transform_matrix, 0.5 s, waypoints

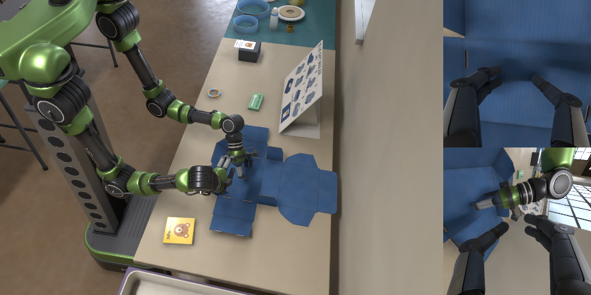R 558 -99 199, 27 91 -33, -15 37 92, 26, tips 0 -23 145, 12 20 146, -12 20 146. L 606 18 23, 34 6 -94, -6 -99 -9, 49, tips 0 33 146, 12 -33 147, -12 -33 147. Base. Camera 672 -911 1243, -12 64 -75, 99 17 -1
right matrix: -0.952 -0.148 0.269 0.558 0.198 0.375 0.906 -0.099 -0.235 0.915 -0.327 0.199; gripper: 0.026; thumb: 0.000 -0.023 0.145; index: 0.012 0.020 0.146; middle: -0.012 0.020 0.146
left matrix: 0.937 -0.064 0.343 0.606 -0.092 -0.994 0.064 0.018 0.337 -0.091 -0.937 0.023; gripper: 0.049; thumb: 0.000 0.033 0.146; index: 0.012 -0.033 0.147; middle: -0.012 -0.033 0.147
base: 0.000 0.000 0.000

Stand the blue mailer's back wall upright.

right matrix: -0.952 -0.147 0.268 0.696 0.200 0.366 0.909 -0.097 -0.232 0.919 -0.319 0.187; gripper: 0.021; thumb: 0.000 -0.020 0.145; index: 0.012 0.019 0.146; middle: -0.012 0.019 0.146
left matrix: 0.938 -0.072 0.338 0.603 -0.106 -0.991 0.083 0.019 0.329 -0.114 -0.937 0.014; gripper: 0.057; thumb: 0.000 0.042 0.147
